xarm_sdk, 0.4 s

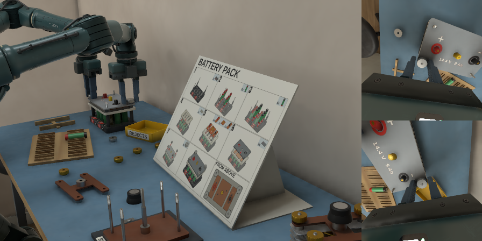R 532 45 97, -1 0 -100, 100 -7 -1, 31. L 454 195 97, -1 1 -100, 6 -100 -1, 31. Base. Camera -33 -1374 485, 44 85 -29, 88 -48 -5
right.set_servo_cartesian([531.8, 45.5, 96.6, -179.7, -0.2, 85.8])
right.set_gripper_position(239)
left.set_servo_cartesian([453.8, 194.7, 97.4, -179.7, 0.3, 3.4])
left.set_gripper_position(241)
base.move(0.0, 0.0, 0.0)

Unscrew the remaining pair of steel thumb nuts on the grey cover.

right.set_servo_cartesian([531.7, 45.4, 96.2, -179.7, 0.1, 29.2])
left.set_servo_cartesian([453.4, 194.4, 96.9, -180.0, 0.2, -53.3])
base.move(-0.1, 0.0, 0.0)
